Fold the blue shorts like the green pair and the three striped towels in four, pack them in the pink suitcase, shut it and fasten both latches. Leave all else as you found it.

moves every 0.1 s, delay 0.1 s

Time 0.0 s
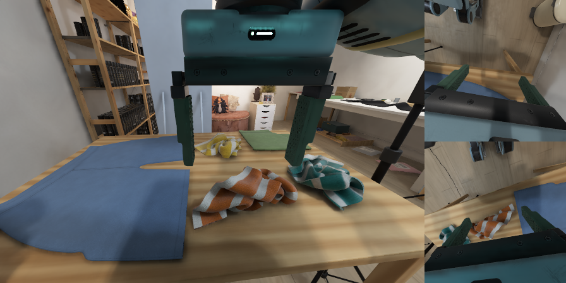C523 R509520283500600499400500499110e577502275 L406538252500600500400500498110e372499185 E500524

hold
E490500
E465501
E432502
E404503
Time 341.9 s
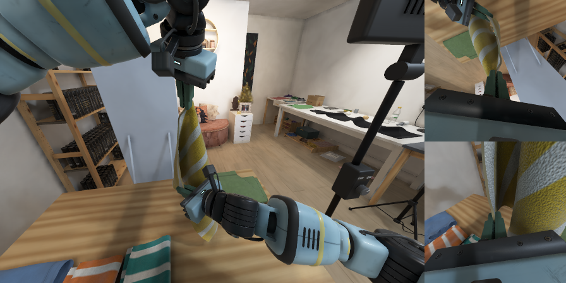C525 R474580333425527561561491579003e589579282 L483516337489587549409471530003e425501286 E506526

hold
hold
hold
hold
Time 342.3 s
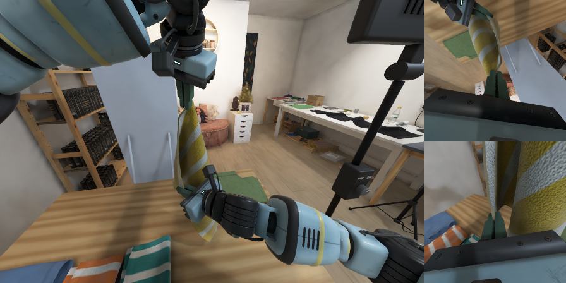C525 R474580333425527561561491579003e589579282 L483516337489587549409471530003e425501286 E506526

hold
hold
hold
hold
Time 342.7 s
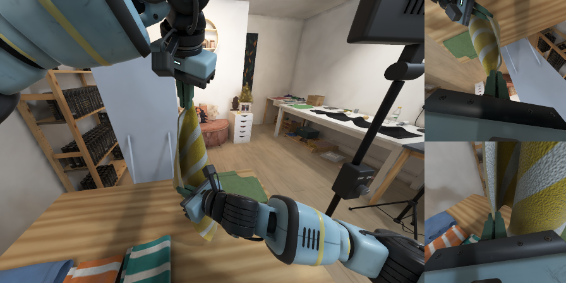C525 R474580333425527561561491579003e589579282 L483516337489587549409471530003e425501286 E506526

R509500494501500496500 L500500500502495497500
R518500489502499493500 L499500500503490494500
R522499487503499492500 L499500499504488493500
R523499489503499491500 L499501499504487493500
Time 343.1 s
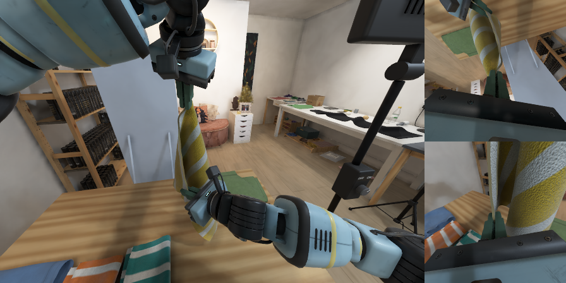C525 R480580330427531561559484579003e595576281 L483516337489586551405477518003e424502286 E506526

R523497490502499491500 L498501500504487493500
R523497491502499491500e520478496 L498501501504487493500
R522497492502499491500e519477495 L498501500504488493500e496498497
R523496494502499491500e519478494 L498501499504488493500
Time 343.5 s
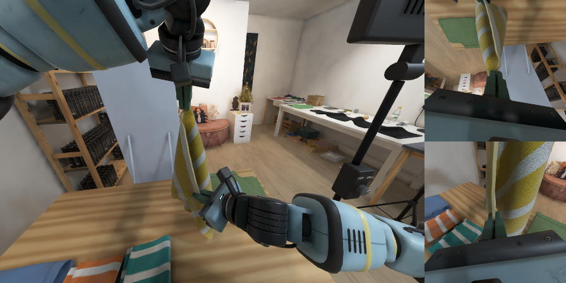C525 R490579326431539561556474579003e604568279 L482517337487584553401486498003e422501286 E506526

R523494495502499491500e518479493 L498501499504488492500
R523494496502499491500e519480492 L498502500504488492500
R523493498503498491500e516479492 L498501500504488492500
R523493499503498491500e516479491 L498501500504488492500
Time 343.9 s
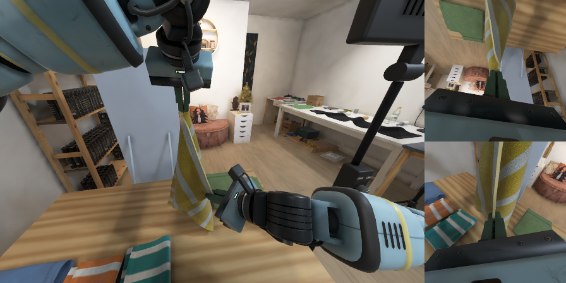C525 R499577325435544562551466579003e610561277 L481518337487582555402496482003e421501285 E506526

R522492500502499492500e515479491 L498501500504489492500
R522491502502499492500 L497502500504488492500
R522490504502499491500 L497502500504488492500
R521489505502499491500 L497501499504489492500
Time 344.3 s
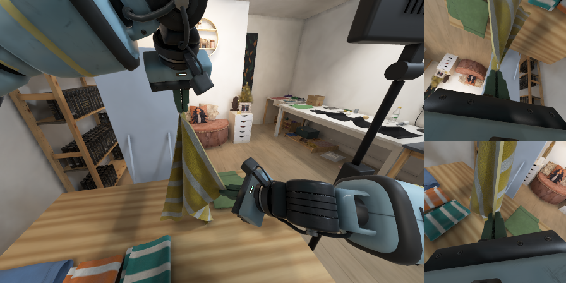C525 R509572325440550562544456578003e618550271 L480518336487580558408511463003e419502285 E506526

R521489506503499491500 L497502499504489492500
R520489507503499491500 L497502500504488492500
R520488508502499491500 L497502500504488492500
R518487509502499491500 L497502500504489492500
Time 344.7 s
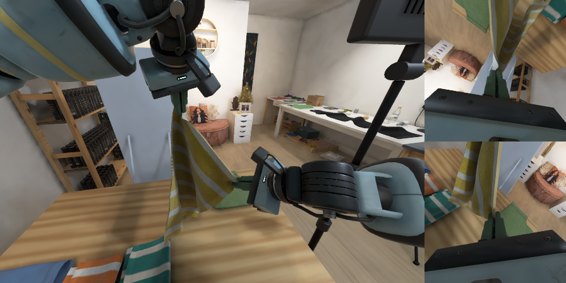C525 R518567328446556563536448577003e621543268 L479519336486578560417524449003e417503285 E506526

R517486511503499491500 L496502500504489491500
R516485512503499491500e502482495 L496502500504489491500
R516485513502499491500 L496502500504489491500
R515484513502499491500 L497502499505489491500
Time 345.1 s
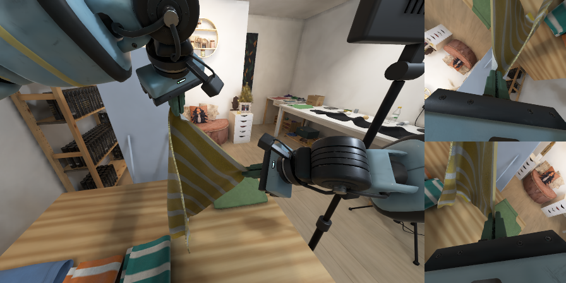C525 R525562332452559564529441576003e622538266 L477520336486577562429536440003e416504285 E506526

R513484514502499492500 L497502499505489491500
R511483516503499492500 L497502500504489491500
R510483517503499491500 L496502500504489491500
R509483517503499491500 L496503500504490491500
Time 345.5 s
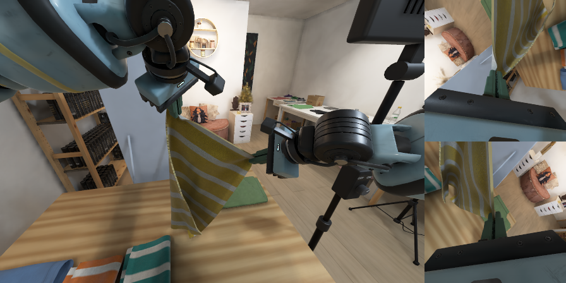C525 R530555339458563566520436574003e621533266 L476521336485575565445548432003e414505285 E506526

R507481517503499491500 L496503499504490491500
R506481517503499491500 L496503500504489491500
R505481518502499491500 L496502500505489491500e495499498
R504481517502499492500 L496503499504489491500
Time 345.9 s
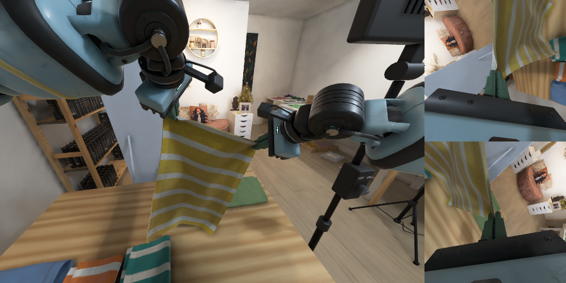C525 R533547346465565567510431572003e617527268 L474522336484573567464559428003e412506285 E506526

R503480512503499492500 L496502499504490490500
R503481505503499491500 L495504500504490490500
R503479502503499491500 L495502500505490490500
R503480501502499491500 L495502499505490491500
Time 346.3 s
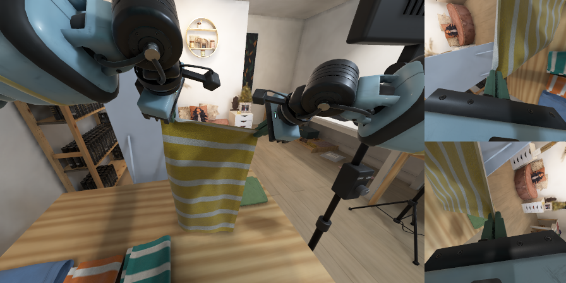C525 R534538350473567570499428569003e611521270 L472524336484570570487568428003e409507285 E506526

R501480501502499491500 L495502499504490491500
R500479501503499491500 L495503500504490490500
R499479501503499491500e489484499 L495503500504490490500
R499480501502499492500e489483498 L495503499504490491500e495498496
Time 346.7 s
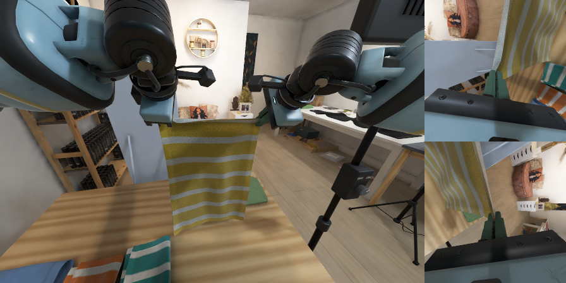C525 R534529350481567572488426566003e607514270 L471525336484568572507573432003e407509285 E506526

R500488500501499495500 L496502499503494494500e496496495
R501496500501500498500 L498500500
hold
hold
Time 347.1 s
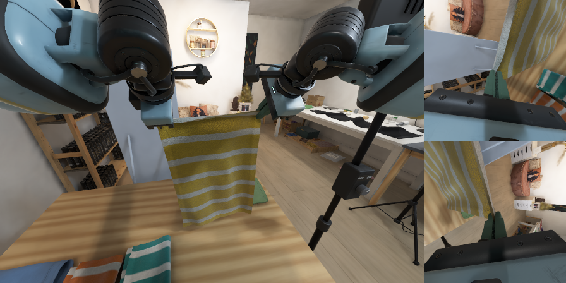C525 R533525350483567572485426565003e605511270 L470525335484567573515574435003e406508284 E506526

hold
R501500500
hold
hold
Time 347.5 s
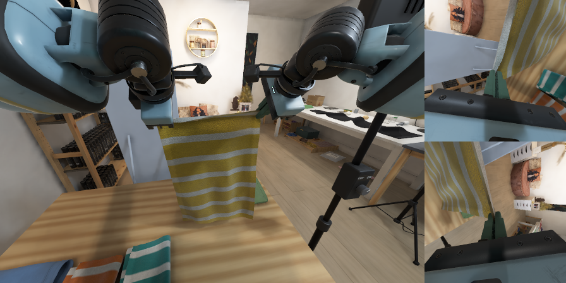C525 R533525350483567572485426565003e605511270 L470525335484567573515574435003e406508284 E506526

hold
hold
hold
hold
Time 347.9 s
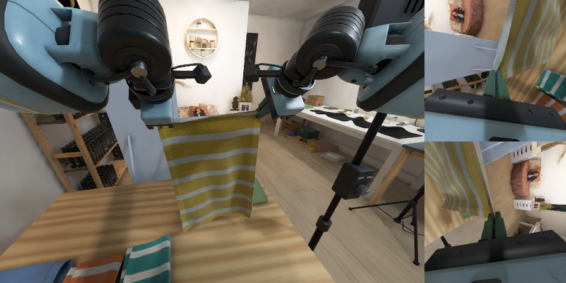C525 R533525350483567572485426565003e605511270 L470525335484567573515574435003e406508284 E506526

hold
hold
hold
hold
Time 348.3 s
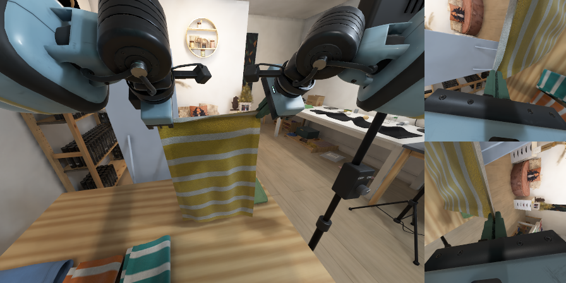C525 R533525350483567572485426565003e605511270 L470525335484567573515574435003e406508284 E506526

hold
hold
hold
hold
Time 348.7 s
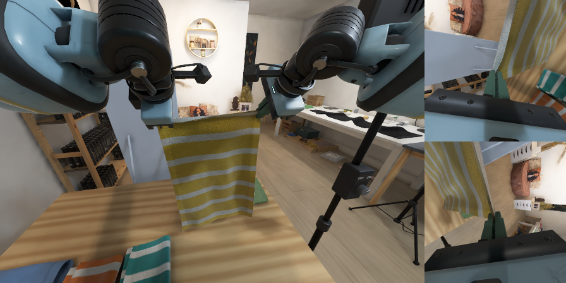C525 R533525350483567572485426565003e605511270 L470525335484567573515574435003e406508284 E506526

hold
hold
hold
hold
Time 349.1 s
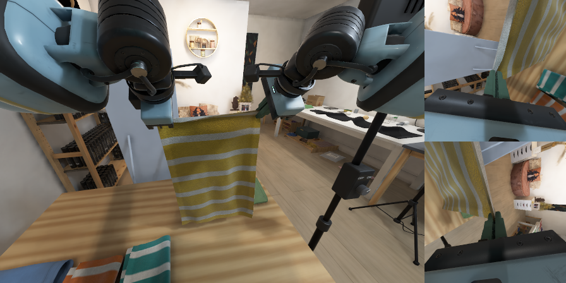C525 R533525350483567572485426565003e605511270 L470525335484567573515574435003e406508284 E506526

hold
hold
hold
hold
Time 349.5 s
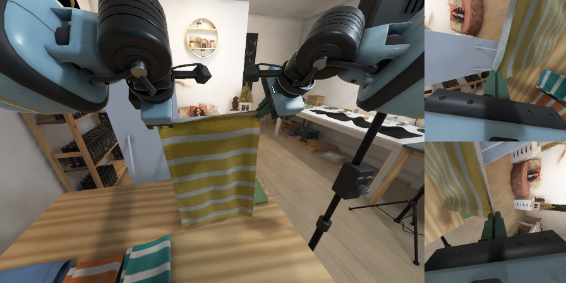C525 R533525350483567572485426565003e605511270 L470525335484567573515574435003e406508284 E506526

hold
hold
hold
hold
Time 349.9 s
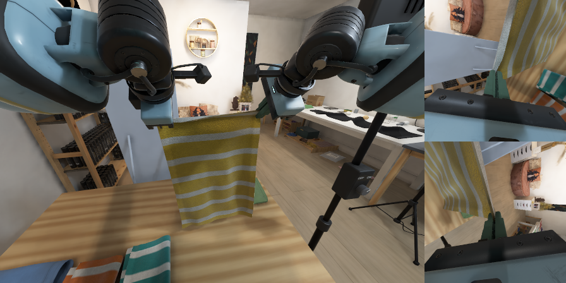C525 R533525350483567572485426565003e605511270 L470525335484567573515574435003e406508284 E506526

hold
hold
hold
hold
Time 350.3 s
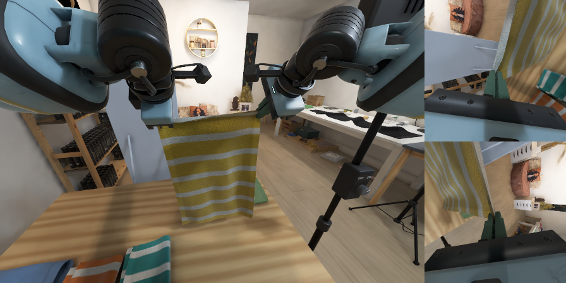C525 R533525350483567572485426565003e605511270 L470525335484567573515574435003e406508284 E506526

hold
hold
hold
hold
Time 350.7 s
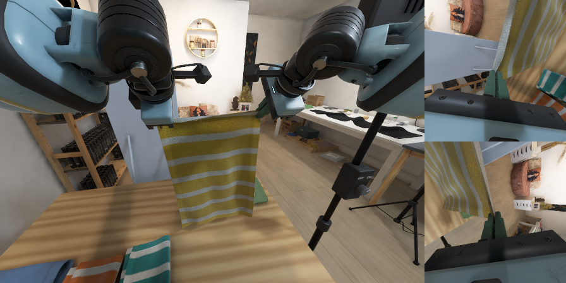C525 R533525350483567572485426565003e605511270 L470525335484567573515574435003e406508284 E506526

hold
hold
hold
hold
hold
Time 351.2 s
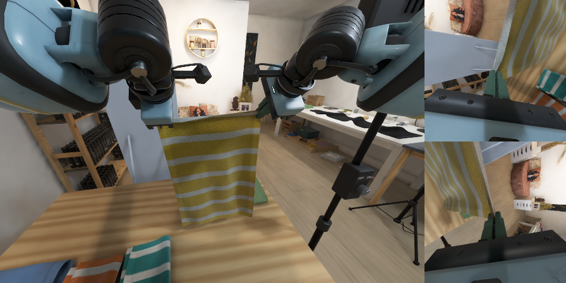C525 R533525350483567572485426565003e605511270 L470525335484567573515574435003e406508284 E506526

hold
hold
hold
hold
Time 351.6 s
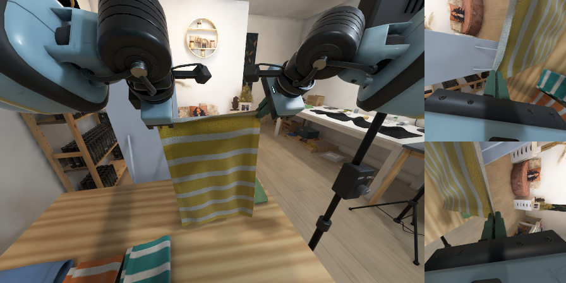C525 R533525350483567572485426565003e605511270 L470525335484567573515574435003e406508284 E506526

hold
hold
hold
hold
hold
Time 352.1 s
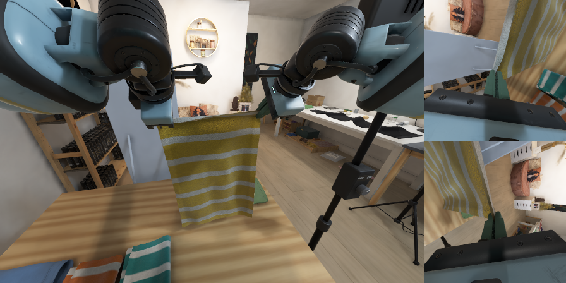C525 R533525350483567572485426565003e605511270 L470525335484567573515574435003e406508284 E506526

hold
hold
hold
hold
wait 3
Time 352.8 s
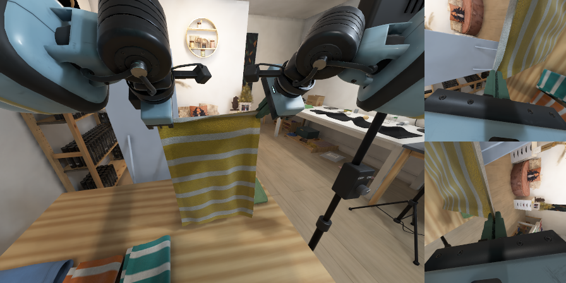C525 R533525350483567572485426565003e605511270 L470525335484567573515574435003e406508284 E506526

hold
hold
hold
hold
R501503501 L499502500499499501500
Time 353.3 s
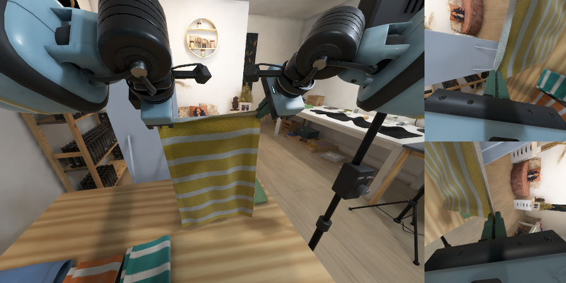C525 R533525350483567572485426565003e605511270 L470525335484567573515574435003e406508284 E506526

R500510504497500500500 L499509504497499500500
R499519505494500499500 L500518505494500500500
R500527495491500498500 L501526496491500499500
R503530482489500497500 L503529483489500498500e498503501
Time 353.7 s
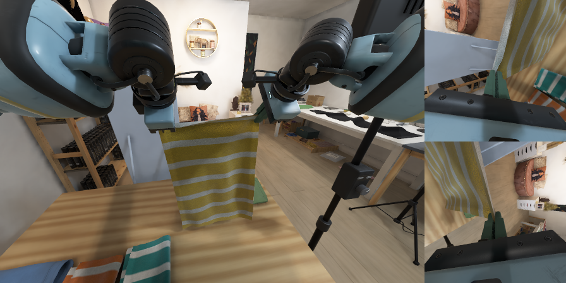C525 R533530351484571568484430569003e603512271 L470530336484571569516570431003e406509285 E506526

R507527474489500497500 L505526474489500498500e498496497
R507523471489500498500 L506523471488500498500e499497498
R507523470488501498500 L506522471488499498500
R507523471487501497500 L505523471488499498500
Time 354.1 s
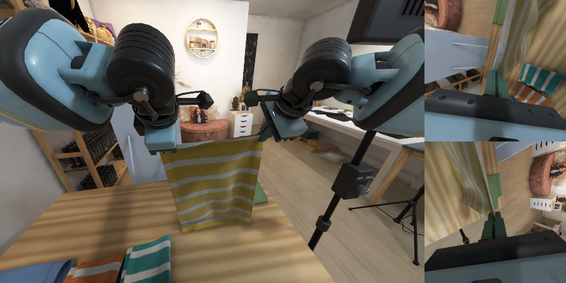C525 R536543339487583555482444581003e607515270 L473543324487583554519556419003e405510286 E506526

R507523471487500497500 L506523471488500498500
R507523469488500497500 L506523469488500497500
R507524468488500497500 L506524468488500498500
R508524468488500497500 L506524468488500498500
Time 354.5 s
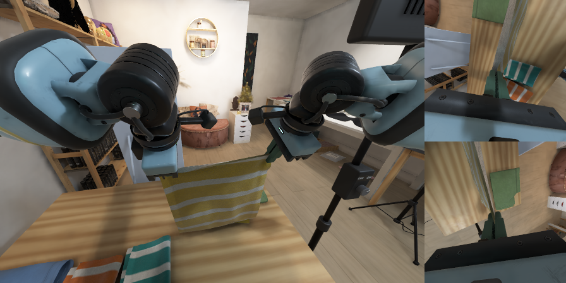C525 R538552326491591540479459589003e611517269 L476552311491591540521541411003e405514287 E506526

R508524468487500498500e508504495 L507524468487500498500e502507505
R507524469487500498500 L506523468487500497500e501506503
R508524468488501497500 L506524468488500498500
R507522470489500497500 L505522471489500498500
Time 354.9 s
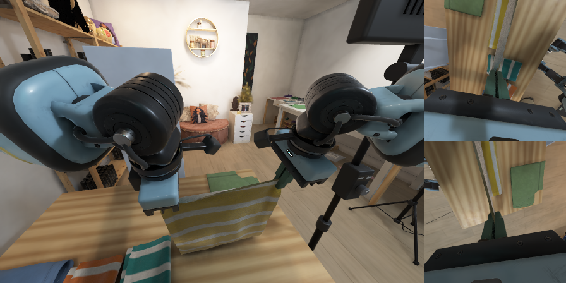C525 R542562313495597524478476595003e614519267 L479562298494597524522524405003e406517289 E506526

R505513481492500498500 L504514481492500499500
R502505493 L501505493
hold
hold
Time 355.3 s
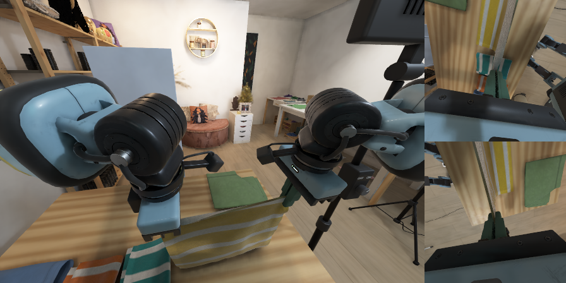C525 R543566308496598517478483596003e615521267 L480566293496598517522518404003e407519290 E506526

hold
hold
hold
hold
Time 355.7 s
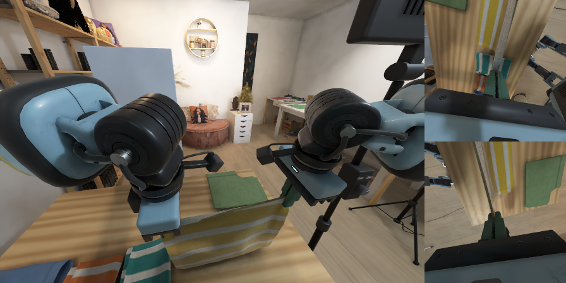C525 R543566308496598517478483596003e615521267 L480566293496598517522517404003e406519290 E506526

hold
hold
hold
hold
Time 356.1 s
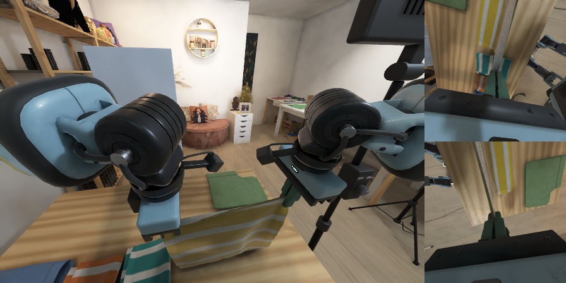C525 R543566308496598517478483596003e615521267 L480566293496598517522517404003e406519290 E506526

hold
hold
hold
hold
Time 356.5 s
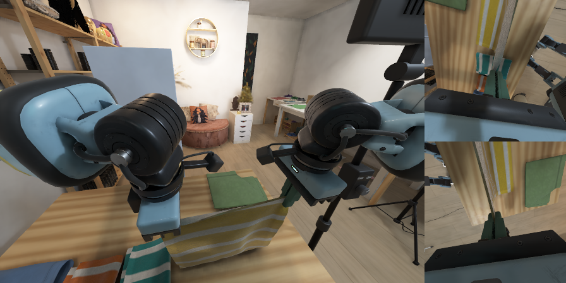C525 R543566308496598517478483596003e615521267 L480566293496598517522517404003e406519290 E506526

hold
hold
hold
hold
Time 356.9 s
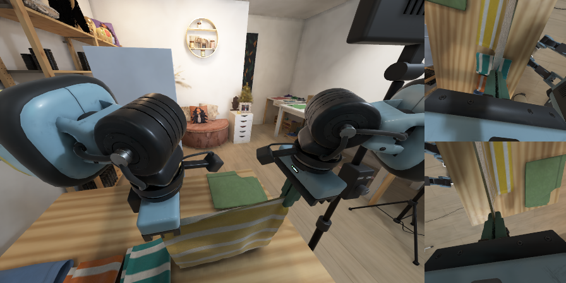C525 R543566308496598517478483596003e615521267 L480566293496598517522517404003e406519290 E506526

hold
hold
hold
hold
hold
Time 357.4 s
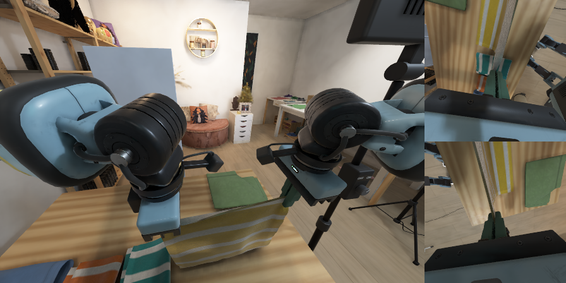C525 R543566308496598517478483596003e615521267 L480566293496598517522517404003e406519290 E506526

hold
R501502499 L500501499
R504511491496500500500 L503510492496500499500
R507520482492500499500 L505521484493500498500
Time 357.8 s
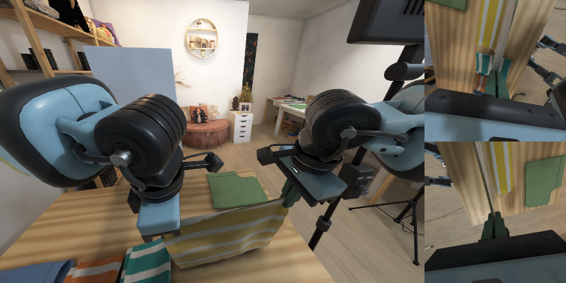C525 R543568306496599515478485596003e616522266 L481568292496599515522515404003e407520291 E506526

R508525477491500498500 L507526480491500498500
R508526476491500498500 L507526478490501499500
R508526476490500498500e506509498 L506526478490501499500
R508526476490500497500 L507526478490500498500
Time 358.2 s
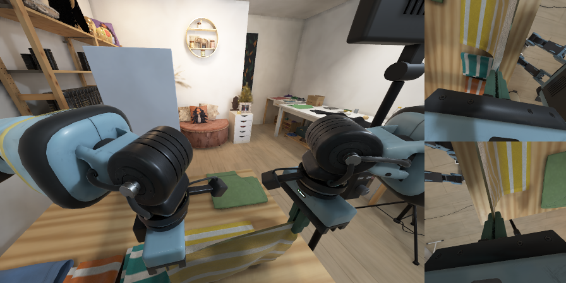C525 R547578296499600502477498597003e619526266 L484578283499600502522502403003e409526294 E506526

R508525476490500497500 L507526479490500498500
R508524479490501498500 L506524481491500498500e505515505
R505519492492501499500 L503519494493500499500
R501513507495500499500 L500513508495500499500
